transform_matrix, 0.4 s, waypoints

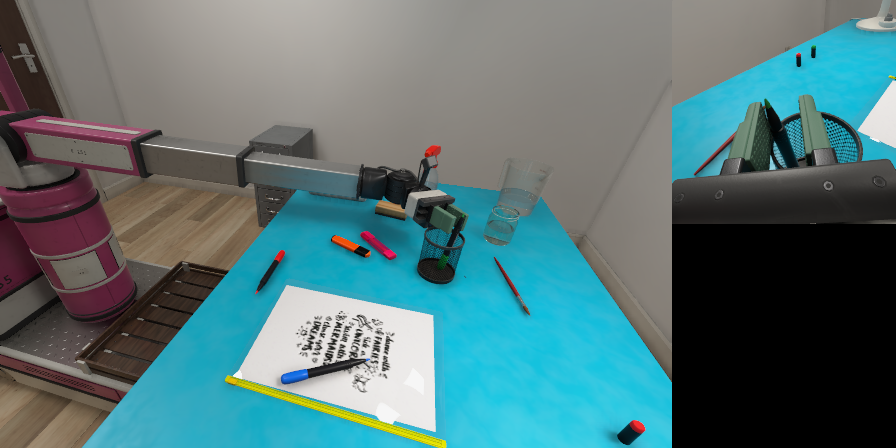R 1125 -44 123, 67 -74 0, -74 -66 10, 28. Camera 1008 -644 453, -19 83 -53, 97 24 3
matrix: 0.079 -0.740 0.667 1.125 0.069 -0.664 -0.745 -0.044 0.994 0.105 -0.002 0.123; gripper: 0.028

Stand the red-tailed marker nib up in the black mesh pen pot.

matrix: 0.091 -0.753 0.652 1.115 0.024 -0.653 -0.757 -0.039 0.996 0.084 -0.042 0.151
